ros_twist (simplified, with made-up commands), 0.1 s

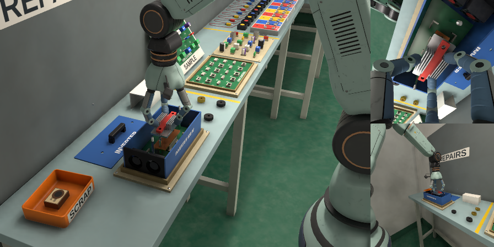R 407 -33 101, -1 0 -100, 100 0 -1, 45, tips 0 -29 146, 28 15 146, -27 15 146. Base. Camera 48 700 613, 33 -77 -54, -92 -39 0

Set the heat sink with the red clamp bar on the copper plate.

twist: {linear: {x: 0.000, y: 0.000, z: -0.020}, angular: {x: 0.11, y: 0.04, z: -0.09}}
gripper: {position: 0.031}
thumb: {thumb_x: 0.000, thumb_y: 0.000, thumb_z: 0.000}
index: {index_x: 0.000, index_y: 0.000, index_z: 0.000}
middle: {middle_x: 0.000, middle_y: 0.000, middle_z: 0.000}
cmd_vel: {linear: {x: 0.000, y: 0.000}, angular: {z: 0.00}}
